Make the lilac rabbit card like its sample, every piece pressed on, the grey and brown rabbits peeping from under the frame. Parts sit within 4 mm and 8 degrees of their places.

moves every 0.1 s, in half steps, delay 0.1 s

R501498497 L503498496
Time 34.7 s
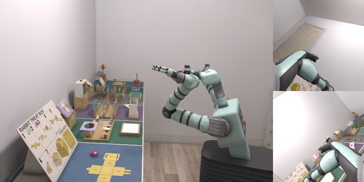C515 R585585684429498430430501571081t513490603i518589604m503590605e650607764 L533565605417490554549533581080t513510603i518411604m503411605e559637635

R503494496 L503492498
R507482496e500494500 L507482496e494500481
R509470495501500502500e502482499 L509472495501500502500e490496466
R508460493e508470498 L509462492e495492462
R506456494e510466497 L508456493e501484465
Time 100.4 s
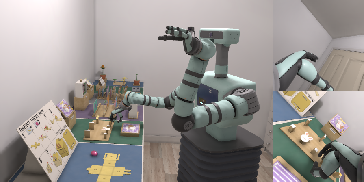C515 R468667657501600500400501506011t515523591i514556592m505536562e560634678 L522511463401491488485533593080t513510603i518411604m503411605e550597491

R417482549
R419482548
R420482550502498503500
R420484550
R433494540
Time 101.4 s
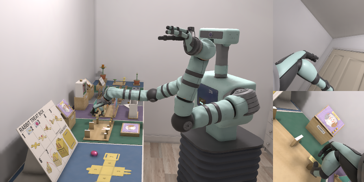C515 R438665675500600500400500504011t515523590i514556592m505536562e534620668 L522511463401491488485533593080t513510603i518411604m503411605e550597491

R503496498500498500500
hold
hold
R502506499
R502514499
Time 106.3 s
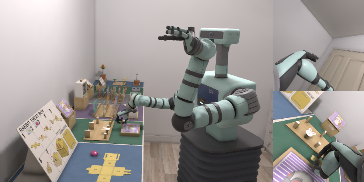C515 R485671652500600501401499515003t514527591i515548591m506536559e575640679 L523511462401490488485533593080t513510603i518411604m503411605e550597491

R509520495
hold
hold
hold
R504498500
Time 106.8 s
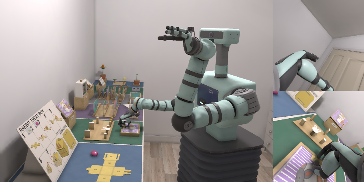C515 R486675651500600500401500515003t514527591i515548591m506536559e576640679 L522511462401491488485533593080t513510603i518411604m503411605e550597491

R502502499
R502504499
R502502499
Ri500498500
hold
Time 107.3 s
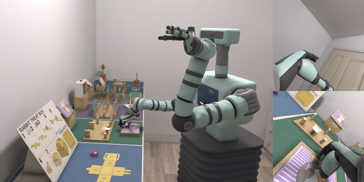C515 R486676651500600500401500515001t514528590i516547591m506536559e576641678 L522511462401491488485533593080t513510603i518411604m503411605e550597491

hold
Rm500500501
Ri500499500
hold
Rm500500501
hold
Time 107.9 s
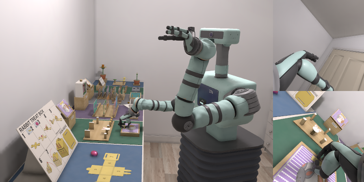C515 R486675651500600500401500515000t514528590i516547591m506536560e576641678 L522511462401491488485533593080t513510603i518411604m503411605e550597491

hold
Rm500500501
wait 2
R502502499m499501507
hold
Rm499500506
R502504499m500499505
Rm500499504
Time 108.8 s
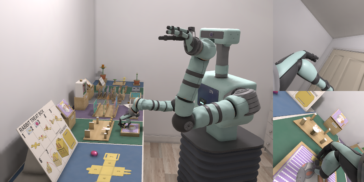C515 R486676651500600500401500515000t514528590i516546591m505536568e576641678 L523511462401490488485533593080t513510603i518411604m503411605e550597491

Rm500499504
Rm500496501
Rm500499505
Rm500500505
Rm500501506
Rm500501505
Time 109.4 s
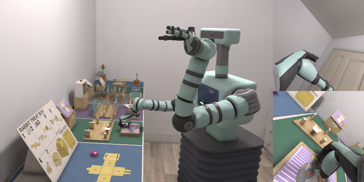C515 R486676651500600500401500515000t514528590i516546591m505533576e576641678 L523511462401491488485533593080t513510603i518411604m503411605e550597491

Rm500500505
Rm499500505
Rm499500505
Rm500501505
Rm500501505
Rm500501505
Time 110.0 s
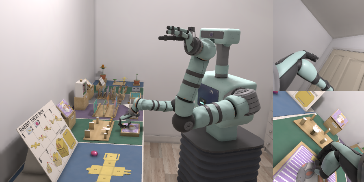C515 R486676651500600500401500515000t514528590i516546591m505534585e576641678 L523511462401490488485533593080t513510603i518411604m503411605e550597491

Rm500501505
Rm500502505
Rm500503506
Rm499505506
Rm500507507
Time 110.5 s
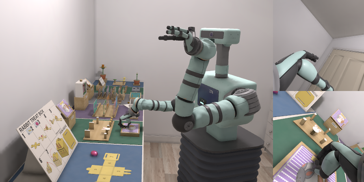C515 R486675651500600500401500515000t515529590i516546592m504533590e576641678 L523511462401490488485533593080t513510603i518411604m503411605e550597491

Rm500509508
Rm499510508
Rm499511508
Rm500503505
Rm500503505
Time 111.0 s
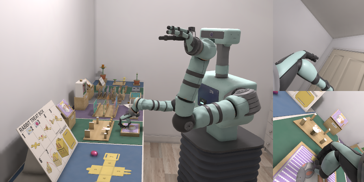C515 R486675651500600501401500515000t515529590i515547592m504535591e576641678 L523511462401490488485533593080t513510603i518411604m503411605e550597491

hold
Rm500505506
Rm500507507
Rm499509507
Rm498510508
Rm498511508
R503506501m498511508
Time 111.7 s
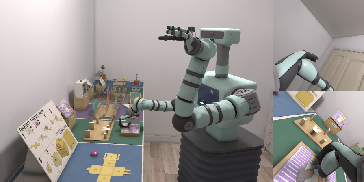C515 R486675651500600501401500515000t515529590i515547592m505534591e576641678 L523511462401490488485533593080t513510603i518411604m503411605e550597491

Rm499511508
Rm500511508
Rm500511508
Rm501511508
hold
hold
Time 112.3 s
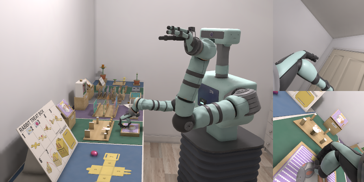C515 R486675651500600501401500515000t514529590i516547593m504536591e576641678 L523511462401490488485533593080t513510603i518411604m503411605e550597491

Rm500510508
Rm499509507
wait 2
Rm498508507
hold
Rm499507507
Rm500507507
hold
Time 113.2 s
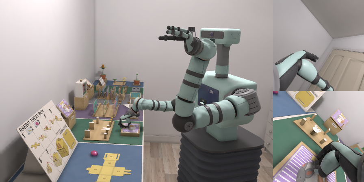C515 R486675651500600501401500515000t514529590i515547592m504535591e576641678 L523511462401490488485533593080t513510603i518411604m503411605e550597491

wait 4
Rm500506506
hold
Rm499506506
hold
hold
Rm499509507
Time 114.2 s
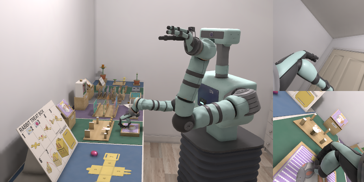C515 R486675651500600501401500515000t514529590i515547592m504535591e576641678 L523511462401490488485533593080t513510603i518411604m503411605e550597491

Rm499511508
Rm500511508
Rm500511508
Rm501512508
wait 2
Rm500512508
Rm499512508
Rm498512508
Rm498511508
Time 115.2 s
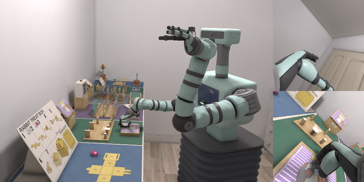C515 R486675651500600501401500515001t514529590i515548593m504537591e576641678 L523511462401490488485533593080t513510603i518411604m503411605e550597491

Rm497511508
Rm498511508
Rm499510508
Rm500510508
hold
Rm501510507
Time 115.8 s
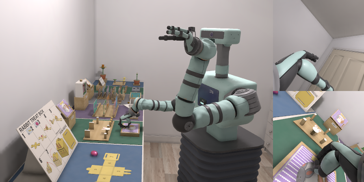C515 R486675651500600500401500515001t514529590i515547593m504538591e576641678 L523511462401490488485533593080t513510603i518411604m503411605e550597491

Rm501509507
hold
Rm500507506
Rm499506506
Rm500508507
Rm500511508
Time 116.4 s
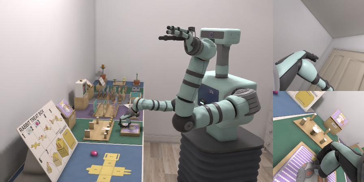C515 R486675651500600501401500515001t514529590i515547592m504538591e576641678 L523511462401490488485533593080t513510603i518411604m503411605e550597491

Rm501511508
Rm502511508
Rm502511508
Rm503511508
Rm502511508
R502506499
Rm501512508
Rm500512508
Rm499512507
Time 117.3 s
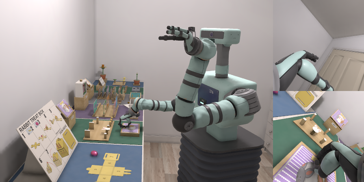C515 R486675651500600501401500515002t514529590i516548593m504540591e576641678 L523511462401490488485533593080t513510603i518411604m503411605e550597491

Rm498512507
hold
Rm499511507
Rm501511507
Rm501510507
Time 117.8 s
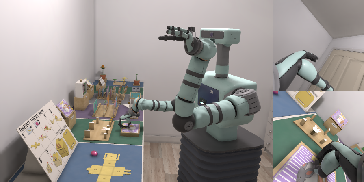C515 R486675651500600500401500515004t514529590i515548593m504542591e576641678 L523511462401490488485533593080t513510603i518411604m503411605e550597491

R501504502i500499499m500503502
R500500500i499500500m500499500
R500498500t500499500i500501500
Rt500498500i500503500
Rt500497500i500504500
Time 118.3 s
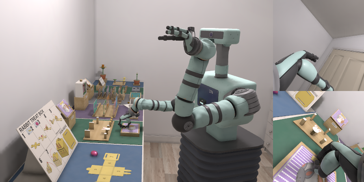C515 R486675651500600500401500515004t514528590i516548592m504541590e576641678 L522511462401491488485533593080t513510603i518411604m503411605e550597491

Rt500496500i499505500m500500499
Rt499492501i498510500m501495488
Rt498494501m501496480
Rt500497500m501496480
Rt500499500
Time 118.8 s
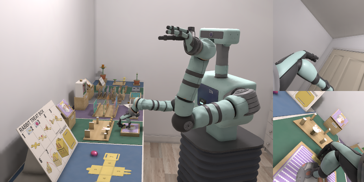C515 R486675651500600500401500515014t513521591i514558592m505537572e576641678 L522511462401491488485533593080t513510603i518411604m503411605e550597491

Rm500499494
R503492501t501505500i501494499m500500494
R504486503
R505486504
R502490508i500495500
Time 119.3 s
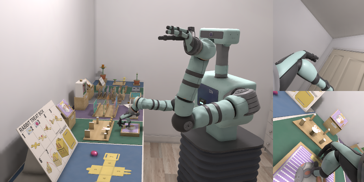C515 R486674652500600500401500515008t515525591i515554591m505536563e576640679 L522511462401491488485533593080t513510603i518411604m503411605e550597491

R503494510i500495500
R503498510t500501500i501495500
R502498508t500502500i501495500
R501498506t500503500i501495500
R502500503t500503500i500495500
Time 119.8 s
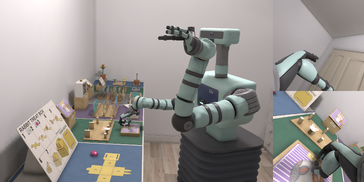C515 R486674654500600500401500515002t515527591i516547592m505536563e577639680 L522511462401491488485533593080t513510603i518411604m503411605e550597491

R503502501t500504500i500495500
R503504498t500504500
R502504499t500504500
R502504499t500505500
R502506499t500505499
